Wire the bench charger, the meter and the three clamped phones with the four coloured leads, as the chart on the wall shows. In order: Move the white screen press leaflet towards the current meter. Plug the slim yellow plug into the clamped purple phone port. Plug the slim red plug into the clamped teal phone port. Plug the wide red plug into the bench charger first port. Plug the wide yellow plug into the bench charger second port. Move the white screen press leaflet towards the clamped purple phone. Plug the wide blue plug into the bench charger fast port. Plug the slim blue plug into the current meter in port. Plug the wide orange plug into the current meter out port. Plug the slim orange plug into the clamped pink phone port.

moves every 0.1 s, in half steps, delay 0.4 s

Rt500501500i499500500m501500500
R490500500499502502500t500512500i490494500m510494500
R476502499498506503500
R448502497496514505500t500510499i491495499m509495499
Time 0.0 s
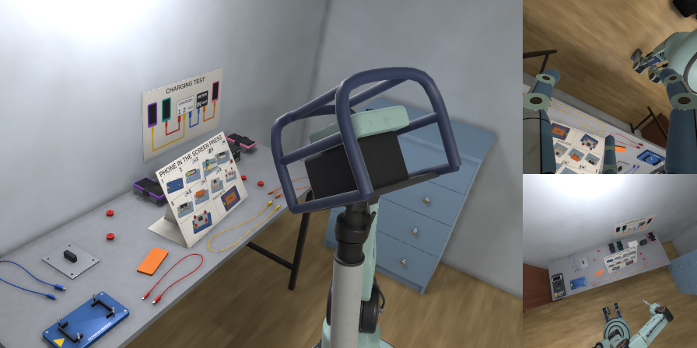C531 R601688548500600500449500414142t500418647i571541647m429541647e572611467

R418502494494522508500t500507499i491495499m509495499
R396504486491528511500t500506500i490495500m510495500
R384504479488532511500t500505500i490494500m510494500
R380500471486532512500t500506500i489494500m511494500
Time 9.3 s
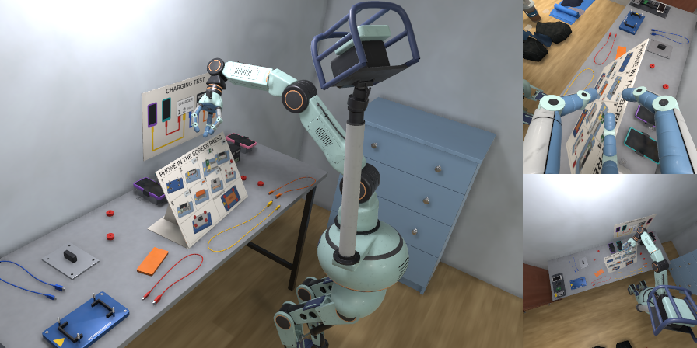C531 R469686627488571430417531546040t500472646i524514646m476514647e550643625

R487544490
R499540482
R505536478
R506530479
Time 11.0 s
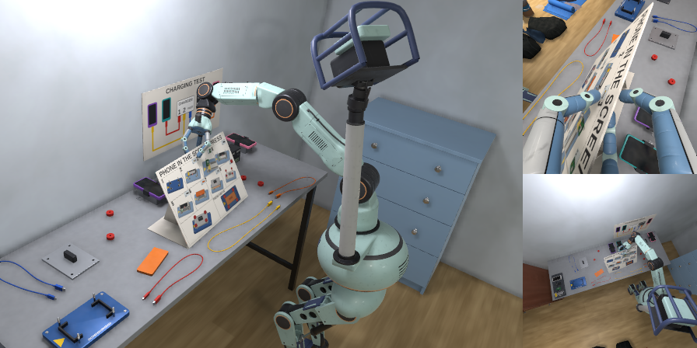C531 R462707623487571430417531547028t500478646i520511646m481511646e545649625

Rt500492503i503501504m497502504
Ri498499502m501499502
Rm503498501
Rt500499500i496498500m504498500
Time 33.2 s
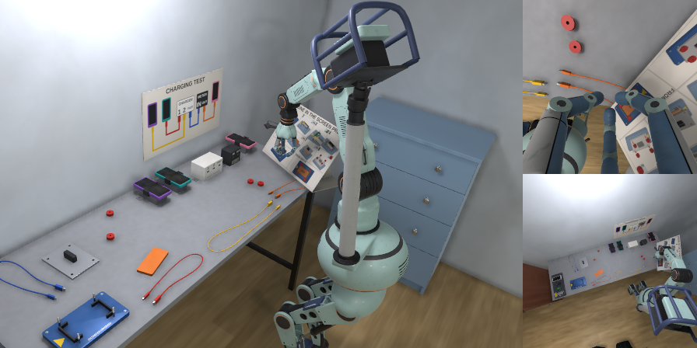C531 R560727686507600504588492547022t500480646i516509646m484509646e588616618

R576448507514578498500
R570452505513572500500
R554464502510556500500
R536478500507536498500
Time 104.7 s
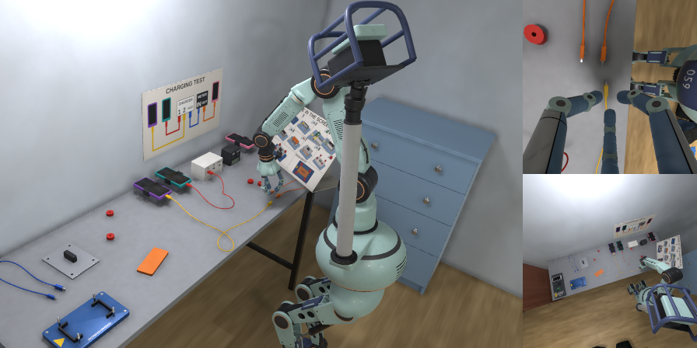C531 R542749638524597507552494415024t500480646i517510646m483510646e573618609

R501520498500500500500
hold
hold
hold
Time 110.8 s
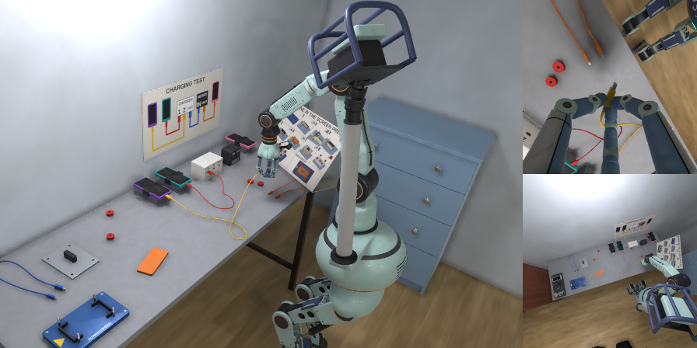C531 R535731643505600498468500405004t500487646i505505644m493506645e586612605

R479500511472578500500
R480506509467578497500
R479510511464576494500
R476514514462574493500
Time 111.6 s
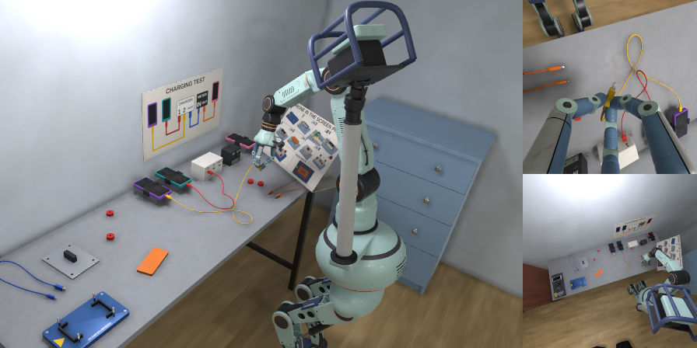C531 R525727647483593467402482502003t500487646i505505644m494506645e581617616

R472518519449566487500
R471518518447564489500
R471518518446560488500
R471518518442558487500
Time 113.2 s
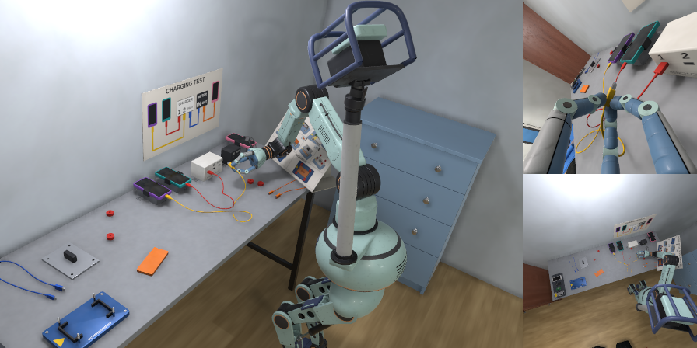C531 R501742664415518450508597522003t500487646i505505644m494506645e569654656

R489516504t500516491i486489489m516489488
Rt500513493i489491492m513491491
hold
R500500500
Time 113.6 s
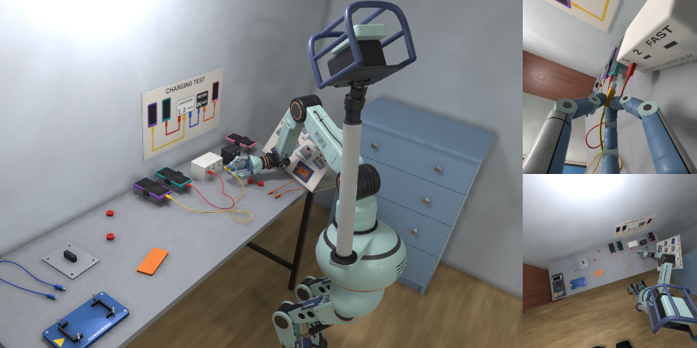C531 R496752672409508460511599495003t500487646i505505644m494506645e565669662

Rt500516492i486490490m515489489
R493506505t500517490i485489488m517488487
R484512510i484489488
R472520519498500499500m518488487
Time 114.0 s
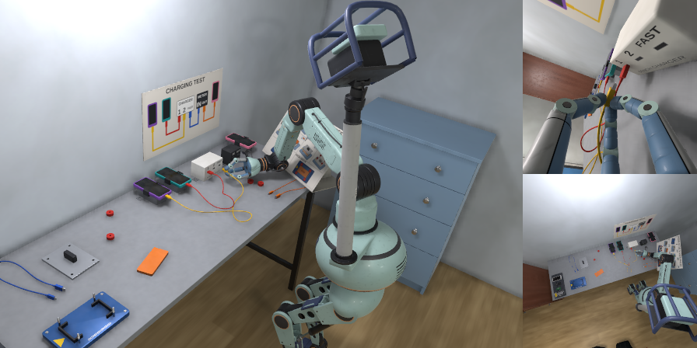C531 R495753672408508461511599495004t500487646i505505644m493506645e565669662

R466524524t500517491
R471520520498500499500t500518490i483488487m519487486
R480514512t500521488i480486484m522485483
R489508504t500520489i482487485m520486484
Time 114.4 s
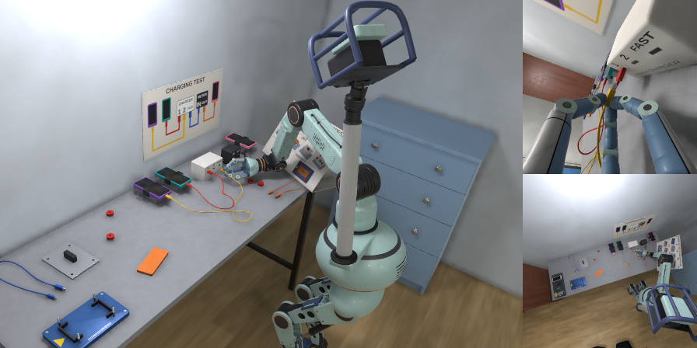C531 R492756675409508460511599495004t500487646i505505644m494506645e564673663

R496502502t500517491i484489488m518488487
hold
hold
hold
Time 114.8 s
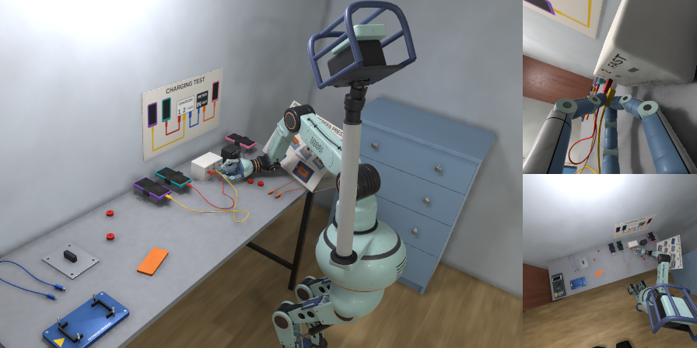C531 R487759678409508460512599494003t500487646i505505644m494506645e562678663

R499498504497500500500
R498498509
R497498510
R496500505
R496502499
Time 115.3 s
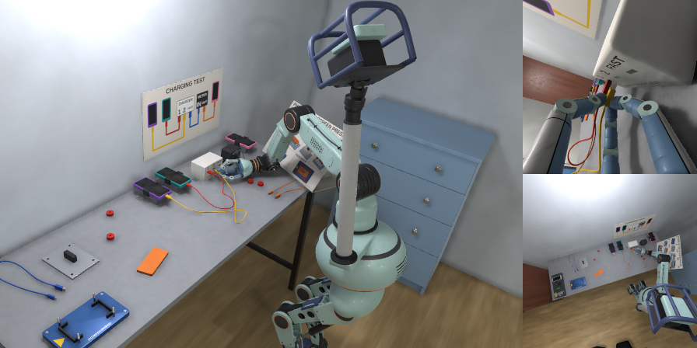C531 R487759678409508460512599494003t500487646i505505644m494506645e562679663

R494502498
hold
R497500498
R497500500
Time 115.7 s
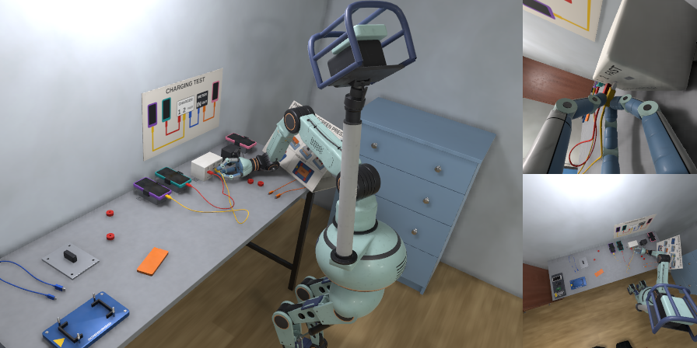C531 R486759680409508460511599493003t500487646i505505644m494506645e562679663

R496500505
R495500506
R495500506t500520489i482487486m521486484
R492500507t500522487i479485483m523485481
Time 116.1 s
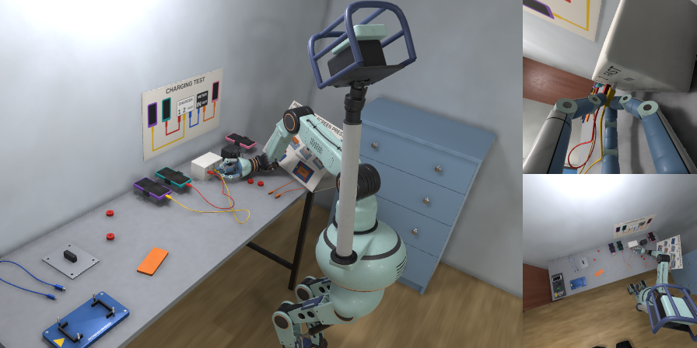C531 R485759679409508460511599493003t500487646i505505644m494506645e561679663

Rt500524485i477484480m526483478
hold
hold
hold
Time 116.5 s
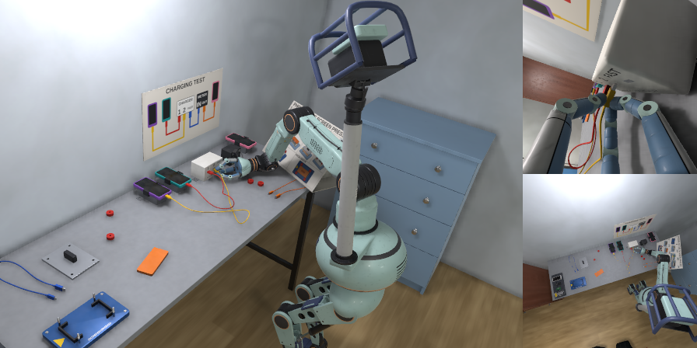C531 R485759680409508460511599493003t500487646i504505644m493506645e561680663

R495502506
R498502506
hold
R495500506
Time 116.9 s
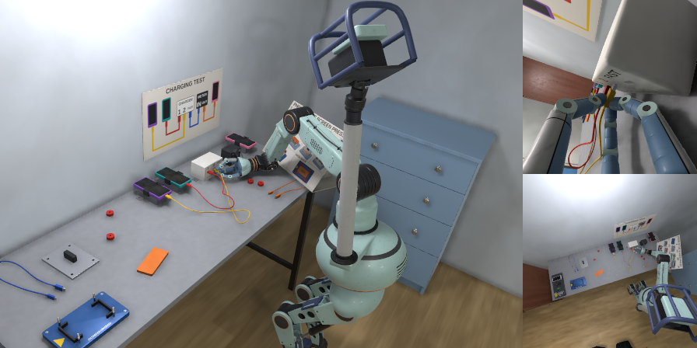C531 R485758680409507460511599493003t500487646i504505643m493506645e561680663

R494500508
hold
R495502506
hold
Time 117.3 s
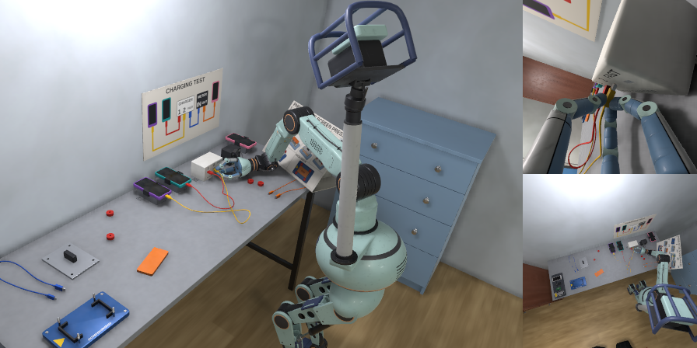C531 R485759680409507460511599493003t500487646i504505643m493506645e561680663

hold
R498500509500506500500
R500500513500510500500t500523486i479485481m525484478
R502502517501510498500
R505502519501510498500
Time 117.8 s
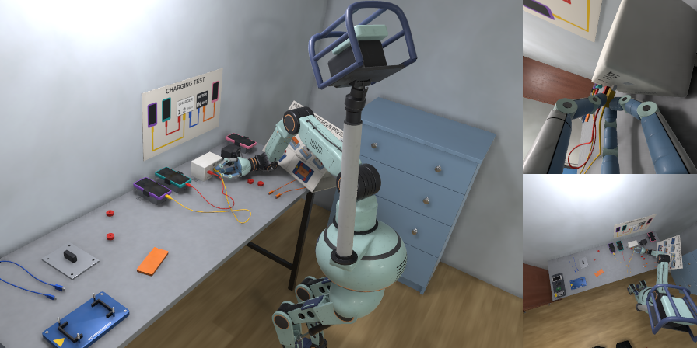C531 R485759680409507460511599493003t500487646i504505643m493506645e561680663

Ri480485482m526484479
R499500517498506499500
R496500515
R493500512500504500500
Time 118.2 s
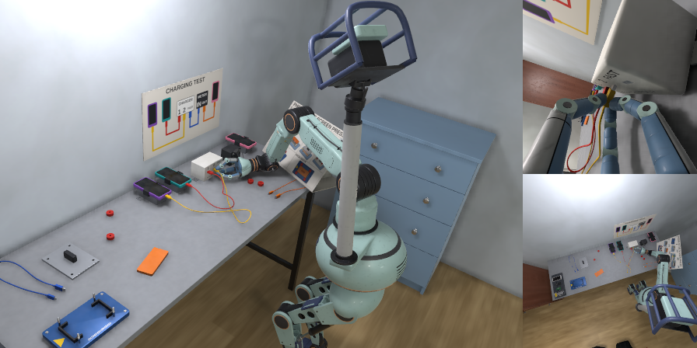C531 R485759680407508463511599493003t500487646i503505643m492506645e562679663

hold
hold
hold
R501500521t500524485i480484481m528484477
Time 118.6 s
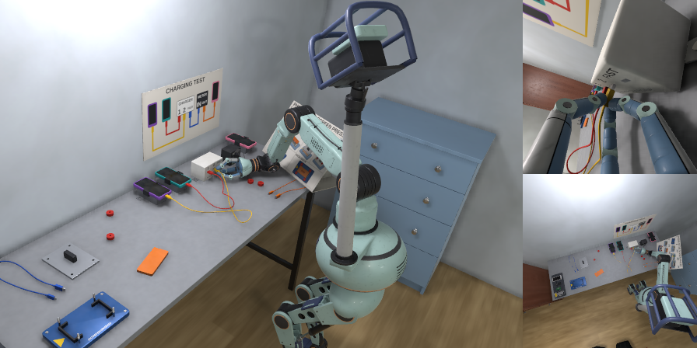C531 R486759681407508465511599492004t500487646i502505643m491505645e562679663

R506500528
R505502527
hold
R495504503t500525485
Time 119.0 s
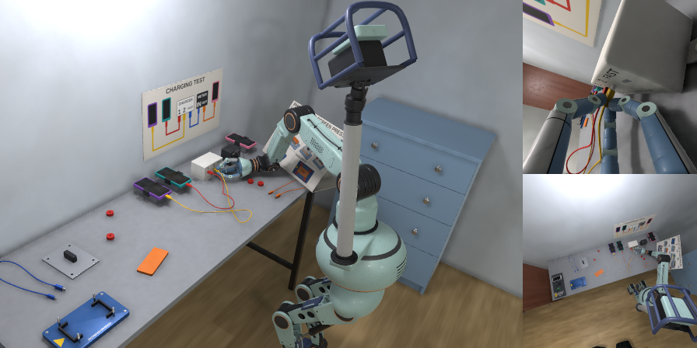C531 R486759681407508465511599493003t500487646i502505643m491505645e562679663

R490502497
R488502498
R486504504
R484504508
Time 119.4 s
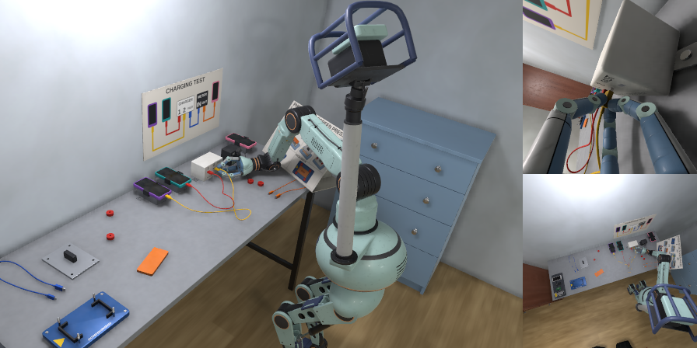C531 R487758684406507466511599493003t500486646i501505642m492505645e563679664

R480504509
R476504511
R473504512
hold
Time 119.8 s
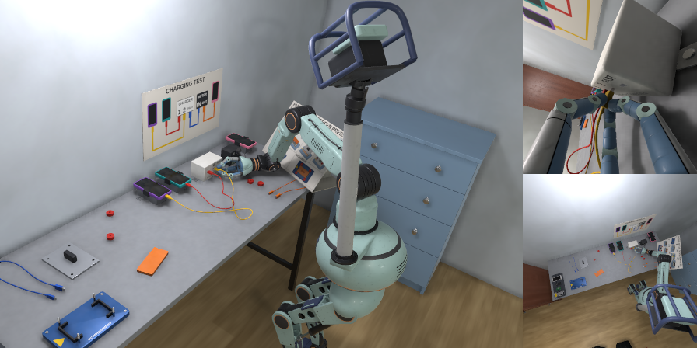C531 R486758683406507466510599492003t500487646i501505642m491505645e563679664

hold
Rm528484477
hold
hold
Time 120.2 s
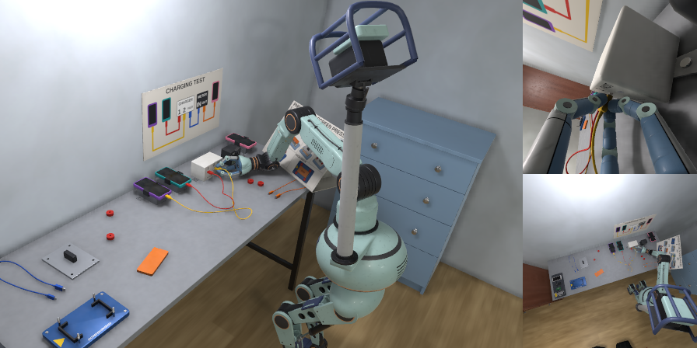C531 R484758685406507466510599492003t500487646i501505642m491505645e562680664

R496502499t500520489i484487486m523486483
R501500498t500508496i494495495m509494494
R501500498t500499500i501500500m499500500
R501500498t500498500i501501500m498501500
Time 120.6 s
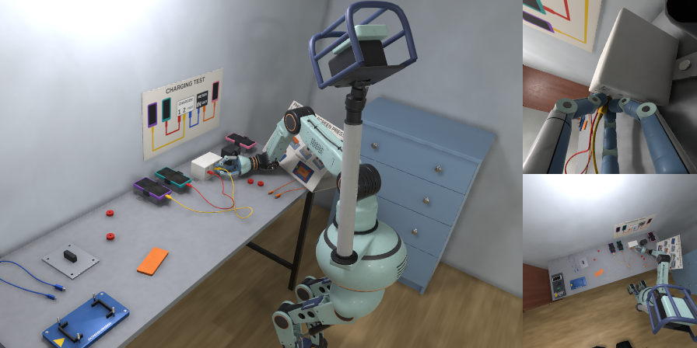C531 R484758685406508466511599493003t500487646i501505642m492505645e562680664

R507500501
R518500504
R529498505t500496500i506503501m496502500
R535498505t500494500i510503502m494503500
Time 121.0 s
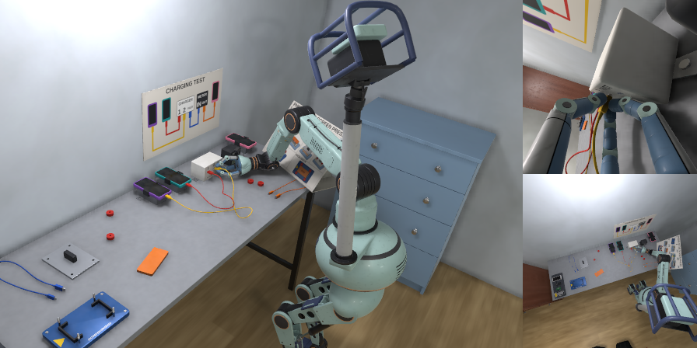C531 R485758685406508467511599492006t500485647i503506643m490506646e562679664

R533498500t500496500i511503503
R524498499t500499500i508501503
R514498498t500501500i505501502
Ri503500501m499500501
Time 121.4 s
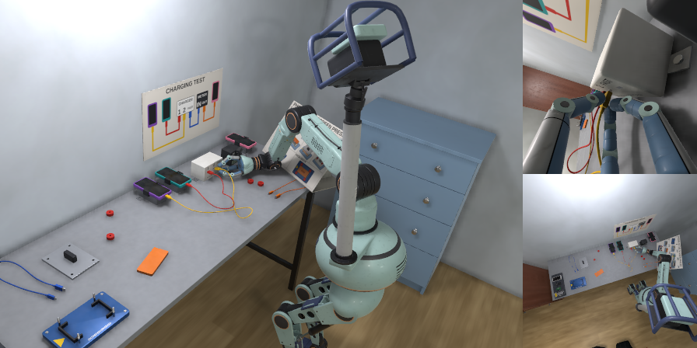C531 R490758686406508467511599492012t500482647i506508643m487508646e565678665

hold
hold
R493502499509492505500i501500500
R485504496518486506500
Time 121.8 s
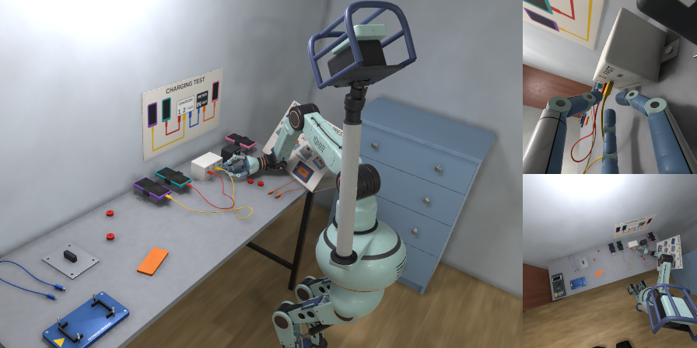C531 R494757685406508467511599492023t500480647i515510646m483510646e567677666

R478504493513490506500
R475502490508494503500
R476502491
R479502491
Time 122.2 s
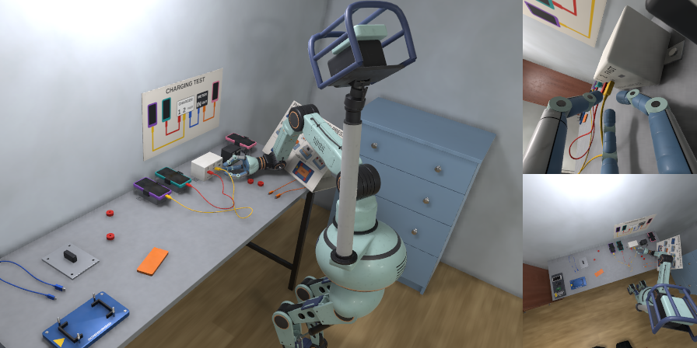C531 R493758685407508463509600497024t500480647i517510646m482510647e567678666

hold
R497500498
hold
Ri501501501
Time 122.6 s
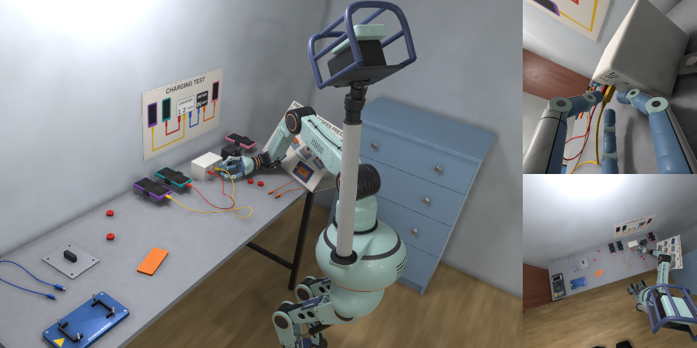C531 R487758683409508460507600503024t500480647i517510646m482510647e563681665

Rt500505500i497498501m505497500
hold
Rt500505500i495497500m505497500
Rt500505500i494497499m505497499
Rt500501500i499499499m505497499
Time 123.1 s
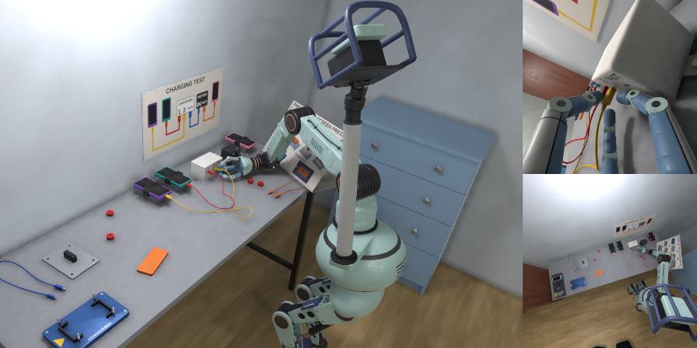C531 R487758683409508460507600503024t500480647i516510646m482510647e563680664

Rm503499500
Rt500509495i490493494m510494494
Rt500517491i480487487m519489487
Rt500522487i474484481m524485480
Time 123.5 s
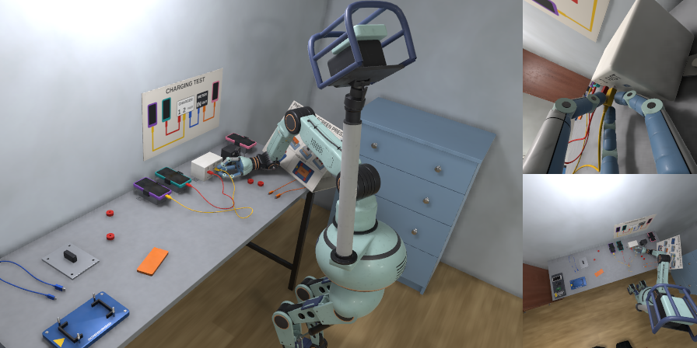C531 R487758683409508460507600503013t500485647i513508647m488507647e563680664

R500498500t500522487i481486485m521485483
Ri483486487m518485485
hold
Rt500521488i484485487m518484485
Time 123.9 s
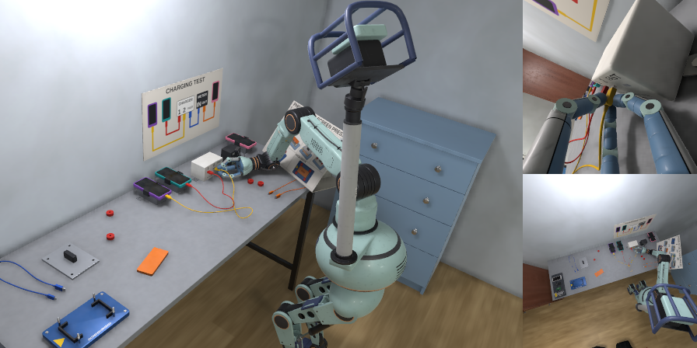C531 R487758683409508460507600503004t500487646i506506644m494506645e563680664

hold
hold
Ri485485487m517483485
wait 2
R498498499t500525484i482483484m520481481
R495498496t500526483i481482483
R495500493
R493500492t500525484i483482484m520481480
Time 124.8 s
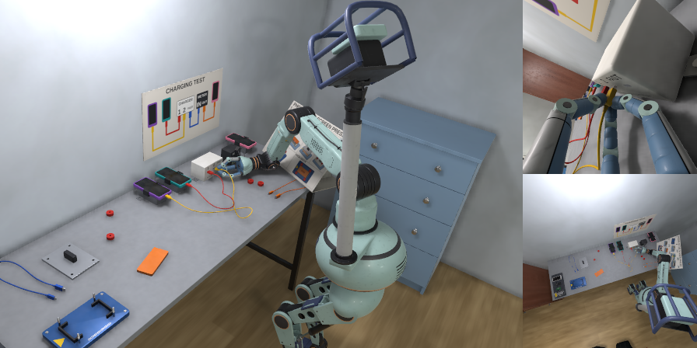C531 R487758683409508460507600503003t500487646i506506644m494505644e563680664

R491500498
R490500503
R485500506i484482486m520481481
R479500507
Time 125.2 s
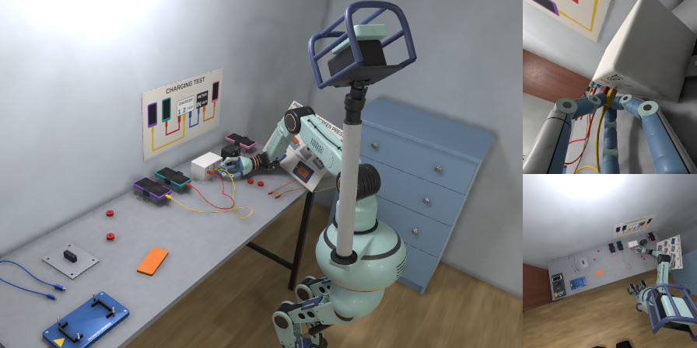C531 R486758682409508460507600503003t500487646i505506644m494505644e562680664

R475502509t500524485i478484481m525485479
R474504510
R478502508
hold
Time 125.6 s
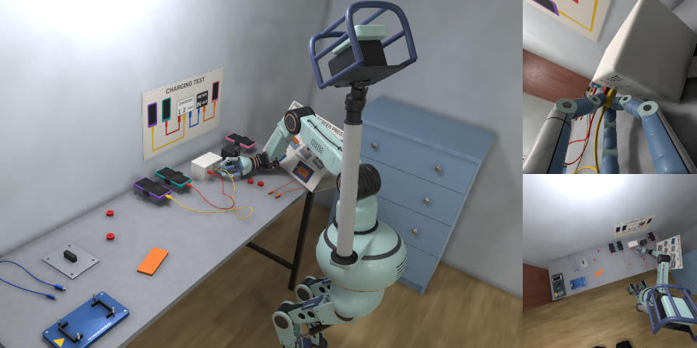C531 R486758682409508460507600503003t500487646i503505643m493504644e562681664

hold
R492502501t500519490i486488488m522489485
R501500498t500507497i495496496m508496496
R501500498t500499500i501500500m499500500
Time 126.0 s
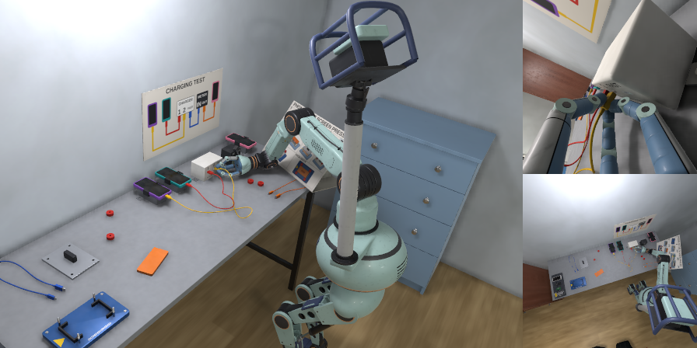C531 R485758683409507459507600503003t500487646i500505642m491503645e562682664

R501500498t500499500
R507498501i500500499
R515498504
R528498507t500496499i507503501m496502500
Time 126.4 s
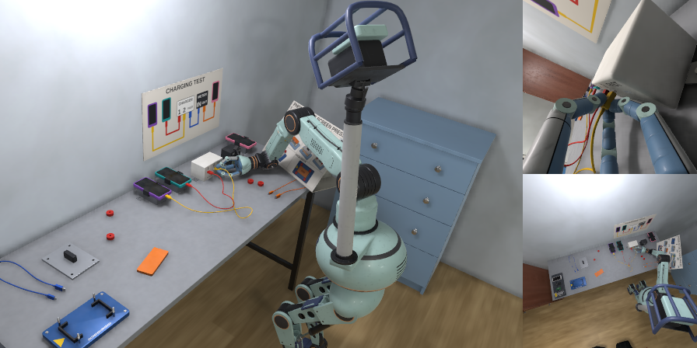C531 R485758683409508460507600503005t500486646i501506643m490504645e562680664

R535498507t500494499i511503502m495504500
R530498504i513503504m495505501
R524500499t500499501i509501503
R514500498m498502501
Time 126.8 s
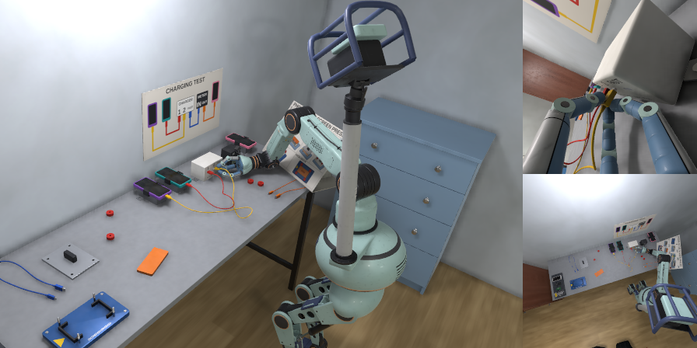C531 R487758683409508460507600503008t500484647i502507643m489504645e563680664

Ri502500501
Rt500501500
Ri501500500
hold
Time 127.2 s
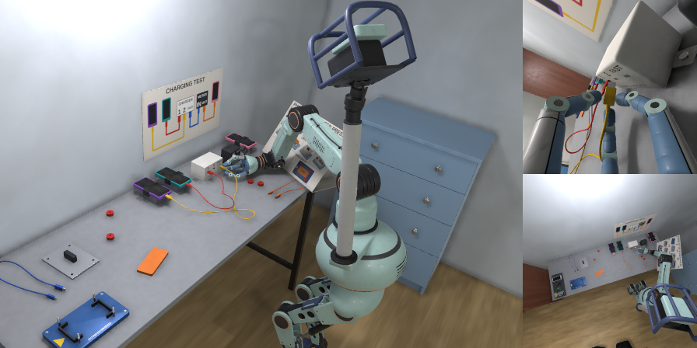C531 R494757684409508460507600503023t500479646i515510646m484509646e567678666

hold
hold
hold
hold
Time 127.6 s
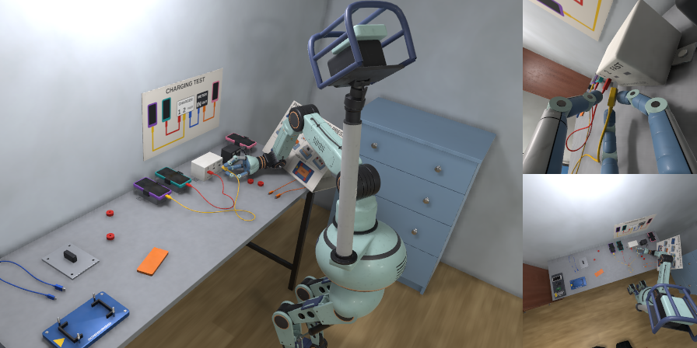C531 R494757684409508460507600503023t500480647i517510647m483509646e567678666

hold
hold
hold
hold
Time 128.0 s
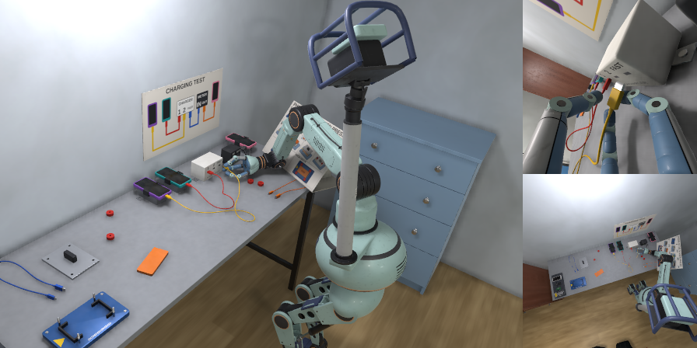C531 R494757684409508460507600503024t500480647i517510646m483509646e567678666

hold
hold
hold
hold
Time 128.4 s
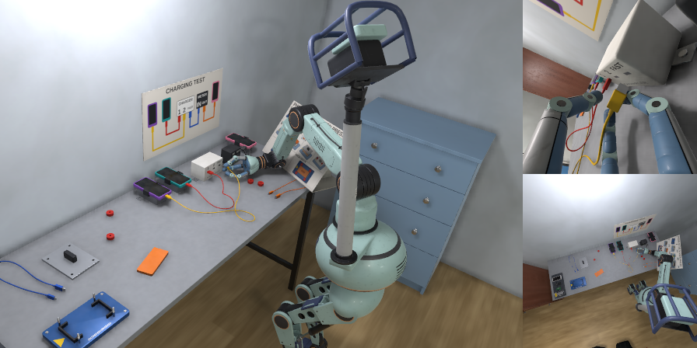C531 R494757684409508460507600503024t500480647i517510646m483509646e567678666

R502498494505500494500t500503500i498499500m502499500
R504498488510498485500t500503499i497498499m503499499
R510498477514496473500t500506498i493496497m507496497
R518498468520496462500t500501500i499499500m501500500
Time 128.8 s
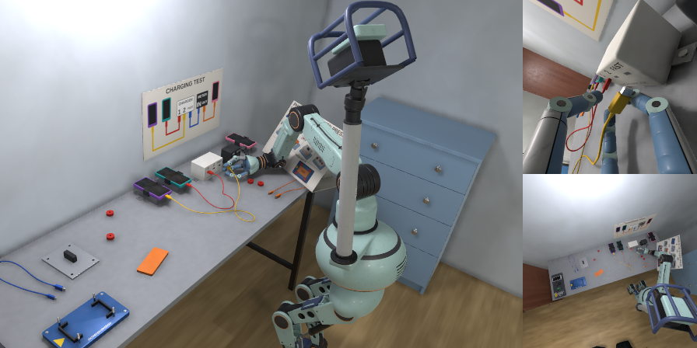C531 R494757684409508460507600503024t500480647i517510646m483509646e567678666

R523498465525494456500t500503499i497498499m503498499
R522500466526492451500t500499501i501500501m499501501
R518504468525492449500t500503499i496498499m504498499
R514508470524492447500t500499500i500500501m499500500
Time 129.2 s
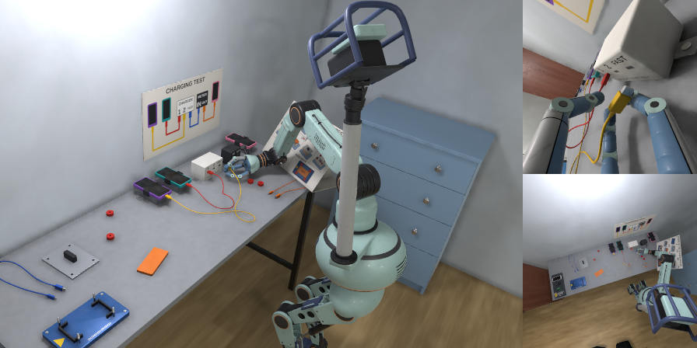C531 R496758680412525460522597511014t500484646i513508645m487507645e567665661

R511508476525492449500t500503499i496498499m504498499
R510506485527494453500t500500501i501500500m499500500
R507506488525494456500t500503499i496498498m504498499
R504510488521494458500t500498501i503502501m497501502
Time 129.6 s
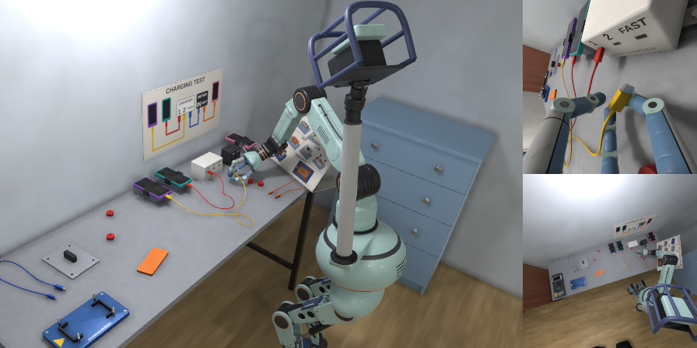C531 R501759673429561464553579530011t500486646i511507645m489507645e566648649

R502510494520496462500i503502502
R498508499522496466500t500498501
R495506496520496468500
R494506495518496468500
